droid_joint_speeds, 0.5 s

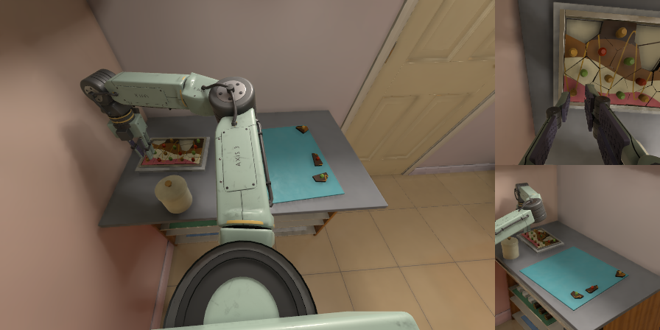R joints 6 104 -95 81 -75 87 73, 708 337 67, 0 0 -100, 2 -100 0, 23. Torso joints 498. Base. Camera 232 -5 541, 63 -4 -77, -7 -100 0

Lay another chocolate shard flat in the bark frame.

[0.65, 0.08, 0.12, 0.54, 0.04, -0.03, -0.13, 0.68, 0.000, 0.000, 0.000, 0.000]
